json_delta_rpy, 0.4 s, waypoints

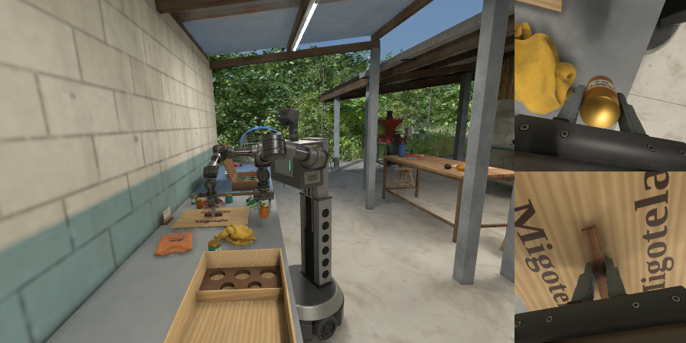R 554 -222 28, 0 0 -100, -44 -90 0, 18. L 367 167 131, 0 -1 -100, -89 45 -1, 47. Base. Camera 930 1303 602, -42 -89 -19, -90 43 -5

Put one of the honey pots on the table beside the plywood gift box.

{"right": {"position": {"x": 0.2, "y": 0.2, "z": 36.2}, "rotation": {"roll": -0.1, "pitch": 0.1, "yaw": 0.0}, "grip": 0.00}, "left": {"position": {"x": 65.5, "y": 145.3, "z": -11.9}, "rotation": {"roll": 0.2, "pitch": -0.1, "yaw": 0.1}, "grip": 0.35}}
